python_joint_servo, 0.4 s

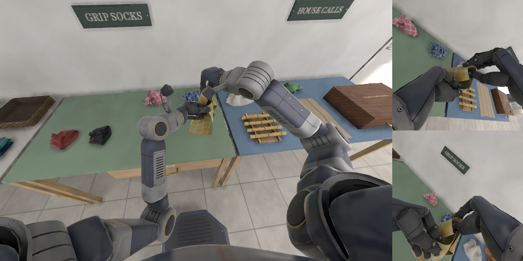R joints 43 73 -63 113 45 -71 36, 544 -95 1178, 39 16 -91, 84 34 42, 0, tips 17 38 125, 21 51 126, 8 49 127, -13 47 122, -28 49 109. L joints -51 27 32 112 16 -74 70, 488 -99 1136, 11 -97 -23, -93 -18 31, 0, tips 12 -44 124, 21 -49 125, 4 -51 126, -13 -47 122, -28 -49 109. Torso joints 638. Base. Camera 109 -10 1492, 61 -7 -79, -12 -99 0
right.servo_j([0.751, 1.271, -1.092, 1.969, 0.788, -1.246, 0.636])
right.gripper.move(0.000)
right.move_thumb(0.017, 0.038, 0.125)
right.move_index(0.021, 0.051, 0.126)
right.move_middle(0.008, 0.049, 0.127)
right.move_ring(-0.013, 0.047, 0.122)
right.move_little(-0.028, 0.049, 0.109)
left.servo_j([-0.893, 0.477, 0.551, 1.952, 0.278, -1.285, 1.216])
left.gripper.move(0.000)
left.move_thumb(0.012, -0.044, 0.124)
left.move_index(0.021, -0.049, 0.125)
left.move_middle(0.004, -0.051, 0.126)
left.move_ring(-0.013, -0.047, 0.122)
left.move_little(-0.028, -0.049, 0.109)
torso.move(0.638)
base.move(0.000, 0.000, 0.000)

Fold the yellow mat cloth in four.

right.servo_j([0.728, 1.280, -1.083, 1.922, 0.788, -1.226, 0.618])
right.move_thumb(0.019, 0.073, 0.108)
right.move_index(0.019, 0.030, 0.116)
right.move_middle(0.005, 0.038, 0.120)
right.move_ring(-0.013, 0.048, 0.122)
left.servo_j([-0.863, 0.514, 0.552, 1.913, 0.285, -1.291, 1.189])
left.move_thumb(0.019, -0.076, 0.108)
left.move_index(0.019, -0.030, 0.116)
left.move_middle(0.005, -0.041, 0.121)
